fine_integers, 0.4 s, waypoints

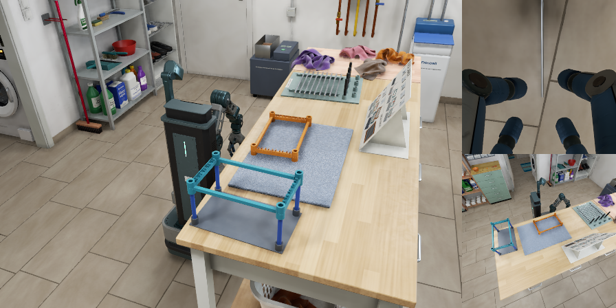R 521 79 303, 0 0 -100, 53 85 0, 54, tips 0 -31 157, 41 0 163, 0 42 163, -41 0 163. Base. Camera -1591 -917 1812, 75 37 -55, 42 -91 -4
52089,7905,30313,-8594,-30210,-38,5407,0,-3069,15713,4135,0,16299,0,4238,16317,-4086,0,16290,0,0,0

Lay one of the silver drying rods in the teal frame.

52091,7907,30054,-8593,-30208,-39,3831,0,-2522,15760,2639,0,15754,0,2651,15770,-2643,0,15745,1,0,-2
